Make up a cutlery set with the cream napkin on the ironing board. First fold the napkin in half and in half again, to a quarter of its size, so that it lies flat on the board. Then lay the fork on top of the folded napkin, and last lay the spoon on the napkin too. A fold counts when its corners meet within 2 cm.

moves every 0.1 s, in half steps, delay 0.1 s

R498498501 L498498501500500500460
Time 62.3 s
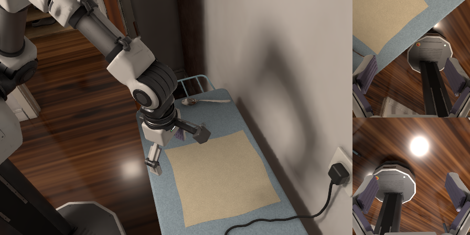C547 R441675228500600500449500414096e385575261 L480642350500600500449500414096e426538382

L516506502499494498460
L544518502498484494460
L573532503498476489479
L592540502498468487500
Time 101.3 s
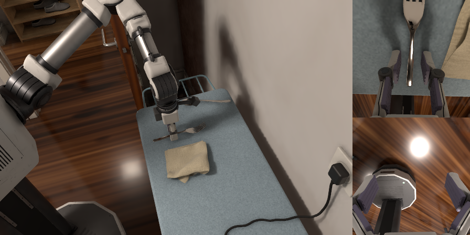C547 R441700228500600500449500414096e386600261 L474700414500600500524500403030e441596466

hold
L497498499500500500470
hold
hold
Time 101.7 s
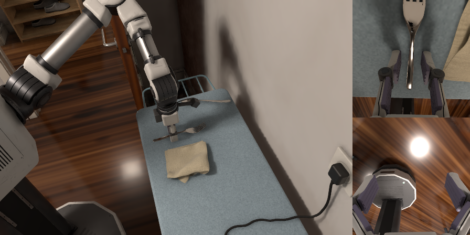C547 R441700228500600500449500414096e386600261 L474701414500600500524500403030e442597465

hold
hold
hold
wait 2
L500464493499496498500
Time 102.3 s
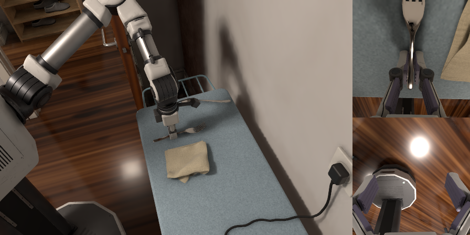C547 R441700228500600500449500414096e386600261 L474701414500600500524500403007e442596465

L501430483499490498500
L503420467500482500500
L504434455500474500500
L509454444500466500500
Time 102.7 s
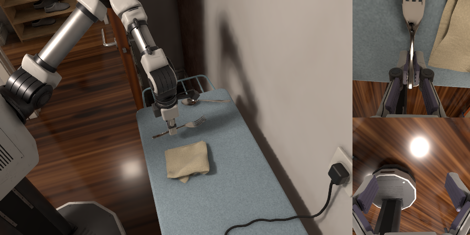C547 R441700229500600500449500414096e386600261 L475689410500600500533500406007e439589463

L510472441500460500500
L510484441500458500500
L510488441497458499500
L507494445497460499500
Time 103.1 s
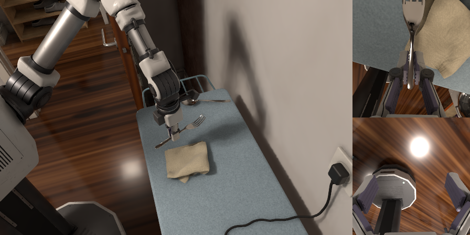C547 R442700228500600500449500414096e386600261 L478684398500600501557501418007e440575442

L506504451497462499500
L506528458499476498500
L506548465
L504554476
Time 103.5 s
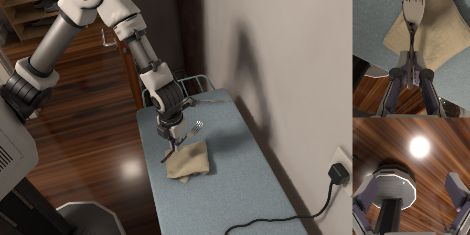C547 R441700228500600500449500414096e385600261 L480687388500600501573500432007e442572425

L500548488
L498540497
L496530501
L496516501
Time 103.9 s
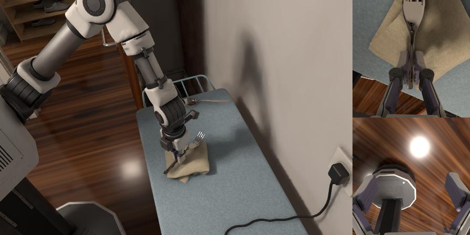C547 R442700228500600500449500414096e385600261 L480697385500600500573500432007e447576417

L497506499
hold
hold
hold
L497496502500500500514
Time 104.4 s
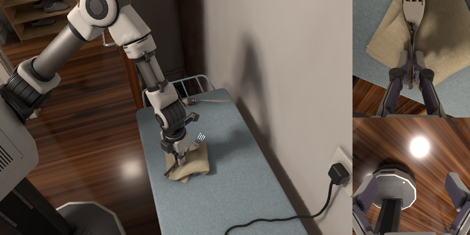C547 R441700228500600500449500414096e385600261 L480699385500600500573500432007e449578416

hold
hold
hold
L497480499
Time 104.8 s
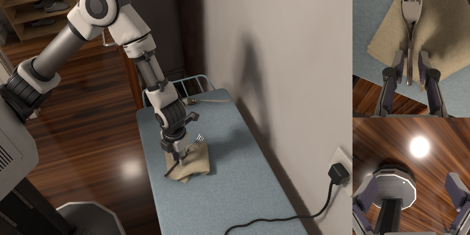C547 R441700228500600500449500414096e385600261 L480699386500600500573500432022e448578416

L497448499
L503426515500504500508
L513428542500514500500
L530450571500524500500
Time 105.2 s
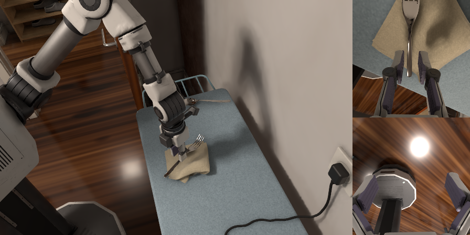C547 R442700228500600500449500414096e385600261 L481690386501600500573500431022e444573420

L542478594500534500500
L547496605501538502500
L546502608503538501500
L546502608503538498500
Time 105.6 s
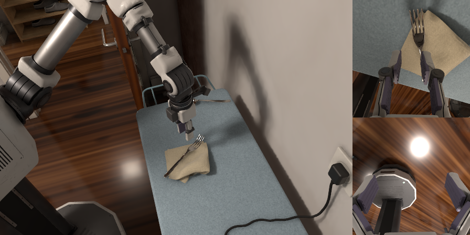C547 R441700228500600500449500414096e385600261 L488684403500600499556499417030e442579444

L545500609503538498500
L545500609504540499500
L545500609503540501500
L546502608503540501500
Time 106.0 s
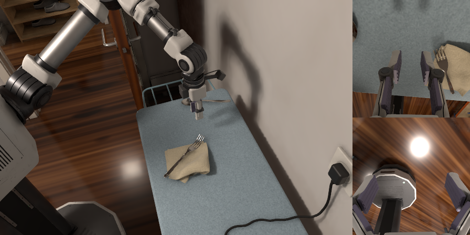C547 R441700228500600500449500414096e385600261 L498684425500600499532499405030e440592464

L548502610503538498500
L540506598503534498500
L529516577503526498500
L517520548504518499500
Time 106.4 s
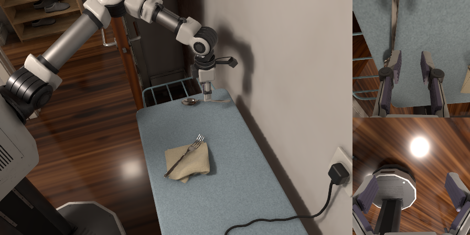C547 R442700228500600500449500414096e385600261 L508685446500600498507498400030e438602473

L507510522
hold
hold
L496498501
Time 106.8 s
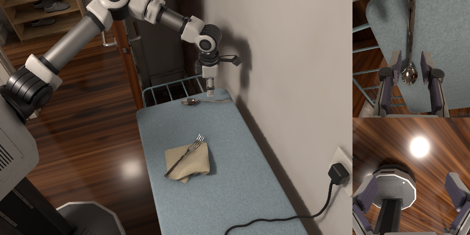C547 R442700228500600500449500414096e385600261 L511688452500600500499500400030e439604473

L496502501
L494522502
L491540501
L491548501
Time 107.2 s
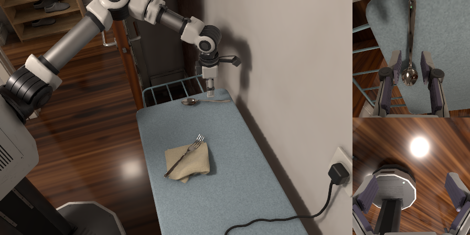C547 R441700228500600500449500414096e385600261 L510689452500600500499500400030e440605473

L494542502
L496536501499500498500
L494530499
L494518499
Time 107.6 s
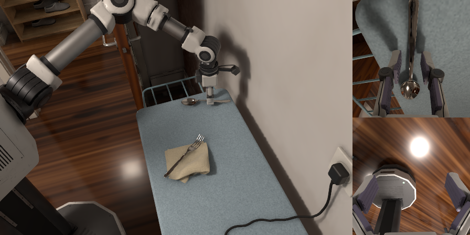C547 R442700228500600500449500414096e385600261 L510699452500600500499500400030e442608472

hold
hold
L497498499500500500470
hold
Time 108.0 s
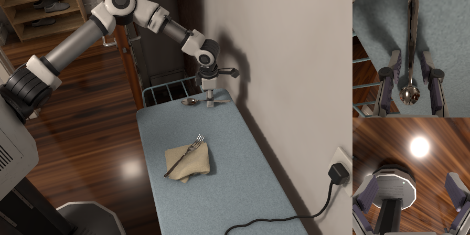C547 R441700228500600500449500414096e385600261 L510701452500600500499500400030e443609471

hold
L496500501
hold
hold
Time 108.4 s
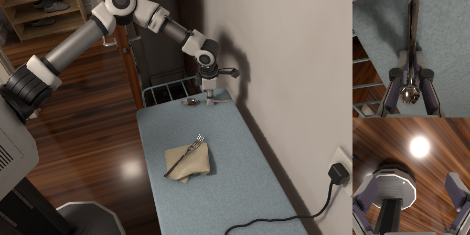C547 R441700228500600500449500414096e385600261 L510701452500600500499500400007e443608471

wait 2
L494468494500514500500
L490440485500528500500
L485426474500538500500
L484438468500540500500
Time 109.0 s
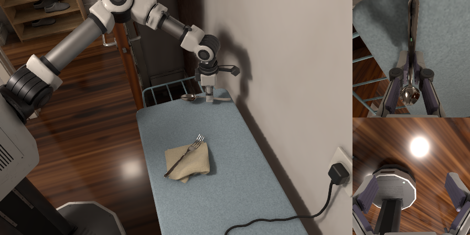C547 R442700229500600500449500414096e385600261 L509694450500600500487500401007e441607473

L483456463500542500500
L483474463500542500500
L484484460500540500500
L482490457498540501500
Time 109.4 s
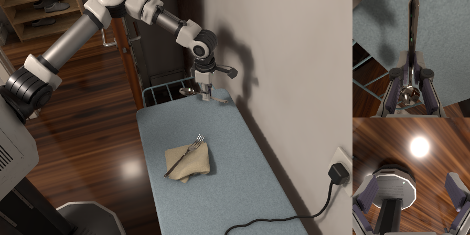C547 R441700228500600500449500414096e385600261 L507687443501600500458501409007e439602472

L479492454498540501500
L478494452500542500500
L480494451500542500500
L480494451498542501500
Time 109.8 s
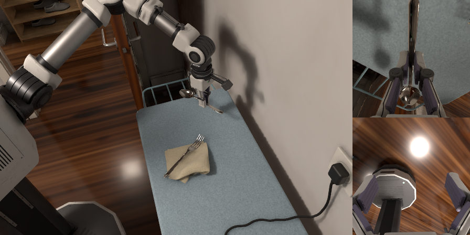C547 R441700228500600500449500414096e385600261 L503686434500600501434501425007e440597468

L481494453498540501500
L479494454500540500500
L479494454500540500500
L480494451497542499500
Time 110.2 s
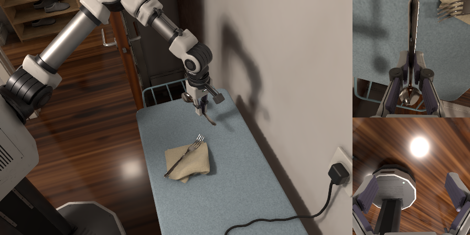C547 R442700228500600500449500414096e385600261 L500685424500600501415500447007e442591461

L480494451497540499500
L481494453500540500500
L479494454500540500500
L481494453498542501500
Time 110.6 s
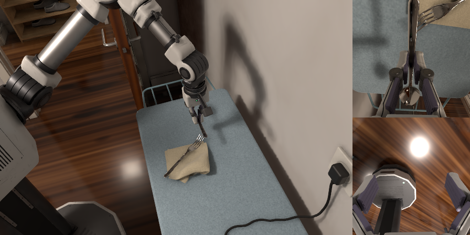C547 R441700228500600500449500414096e385600261 L497684414500600500404500474007e443586452

L481494453498542501500
L481494453500540500500
L480494451499540498500
L478494452497542499500
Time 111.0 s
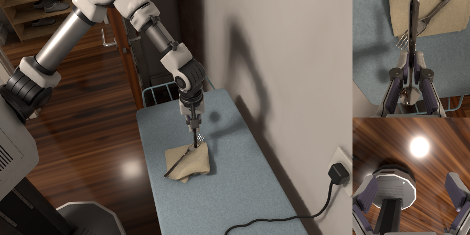C547 R442700228500600500449500414096e385600261 L494684404500600501400500502007e444580442

L481494453498542501500
L481494453500540500500
L481494453500540500500
L481494453497540499500
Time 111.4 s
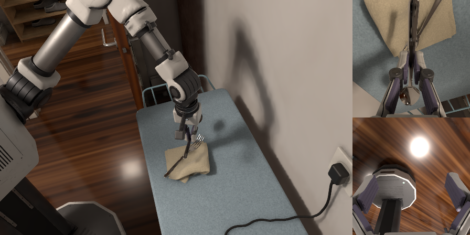C547 R442700228500600500449500414096e385600261 L490683394500600501405500531007e444576431

L482496454498542501500
L483498459500542500500
L485502462500540500500
L486508464497536499500
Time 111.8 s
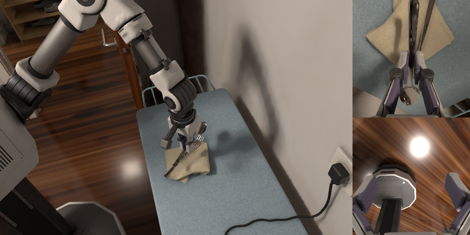C547 R441700228500600500449500414096e385600261 L487683385500600501418499558007e443572420

L485528467497522499500
L486548471
L489554479
L495548489500500500500
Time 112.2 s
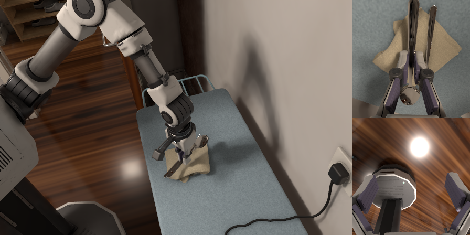C547 R441700228500600500449500414096e385600261 L485690378500600500427500568007e445573410

L498538497
L497530499
L496516501
hold
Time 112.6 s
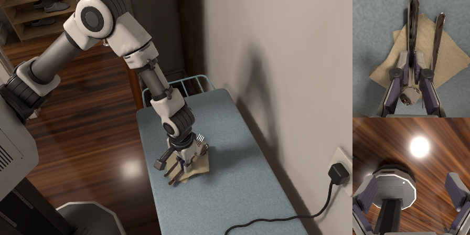C547 R442700228500600500449500414096e385600261 L485698377499600500427500568007e448578405

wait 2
L498498501
hold
L498498501500500500514
hold
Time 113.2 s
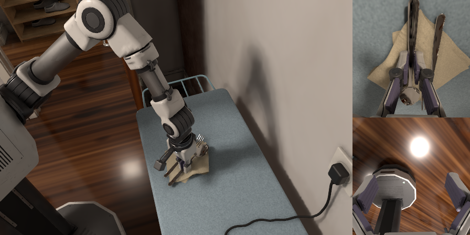C547 R441700228500600500449500414096e385600261 L485699377500600500427500568007e449579405

hold
hold
L497494499
L497472499
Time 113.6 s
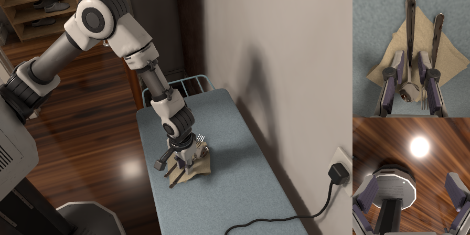C547 R441700228500600500449500414096e385600261 L485698377499600500427500568022e449579405

L497444499500500500538
L492420491
L484412479
L474420457
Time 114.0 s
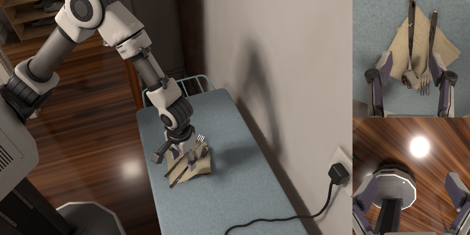C547 R442700228500600500449500414096e385600261 L484687376500600500427500568060e444573407

L468432440
L464438430500500500500
L464444430
L468454444
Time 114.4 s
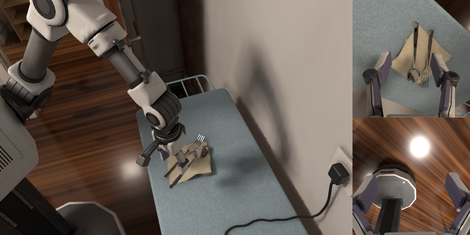C547 R441700228500600500449500414096e386600261 L478673364500600500427500568059e432563397

L477466460
L486480478
hold
L500500500
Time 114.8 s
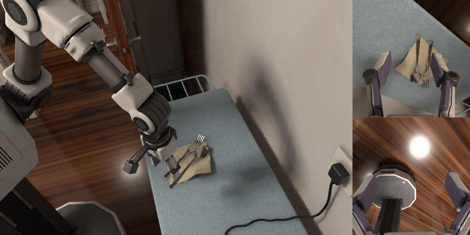C547 R441700228500600500449500414096e386600261 L474667357500600500427500568059e423560388

hold
hold
hold
hold
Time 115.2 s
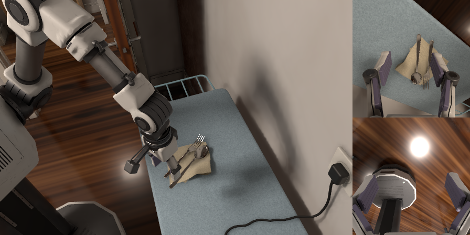C547 R441700228500600500449500414096e385600261 L474667357500600500427500568059e424560388

hold
hold
hold
hold
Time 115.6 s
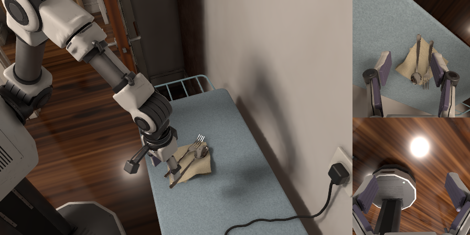C547 R441700228500600500449500414096e385600261 L474667357500600500427500568059e424560388

hold
hold
hold
hold
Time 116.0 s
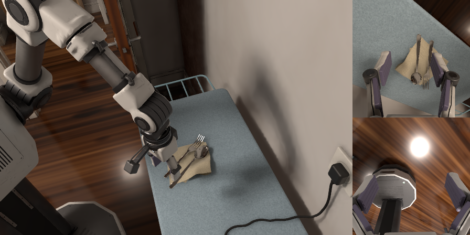C547 R441700228500600500449500414096e385600261 L474667357500600500427500568059e424560388

done
